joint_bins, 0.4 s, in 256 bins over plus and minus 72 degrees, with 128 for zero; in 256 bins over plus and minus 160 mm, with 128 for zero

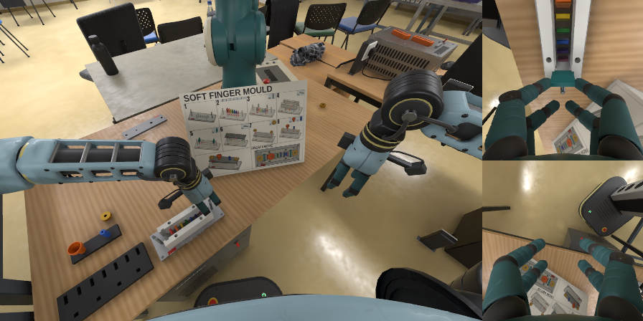R joints 73 86 -63 138 -84 98 96, 328 -288 208, 0 0 -100, -72 69 0, 48, tips 19 -32 131, 19 32 131, -19 32 131, -19 -32 131. L joints 92 37 -107 122 -101 67 117, 377 57 92, 8 -15 -99, 87 50 -1, 30, tips 19 23 131, 19 -23 131, -19 -12 128, -19 12 128. Torso joints 648. Base. Camera 127 -11 591, 60 -8 -79, -13 -99 0

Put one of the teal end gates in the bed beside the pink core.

128 128 128 128 128 128 128 110 128 128 128 128 128 128 128 128 128 128 128 128 126 128 127 127 125 127 128 36 128 129 128 128 126 129 128 127 129 128 129 129 128 128 128 128
